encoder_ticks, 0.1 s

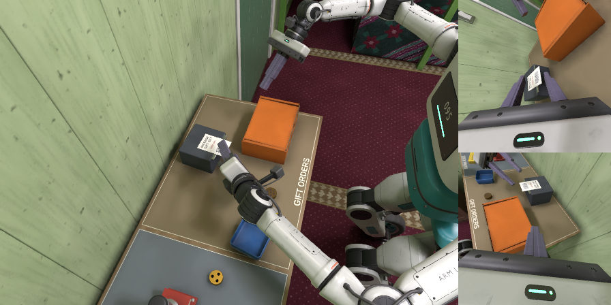R joints 84 59 -78 92 -72 55 -26, 592 -198 131, 40 60 -69, 81 -58 -2, 0. L joints 72 43 -76 80 -58 34 -114, 651 73 107, 44 -80 -40, -57 10 -82, 52. Torso joints 264. Base. Camera 494 585 842, 17 -56 -81, -97 -23 -4
3009,2719,1155,3097,1224,2673,1747,0,2869,2535,1185,2954,1386,2436,752,52,264,0,0,2048

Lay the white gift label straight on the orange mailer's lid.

3009,2719,1155,3097,1224,2673,1746,0,2868,2486,1179,2913,1374,2424,753,52,264,0,0,2048
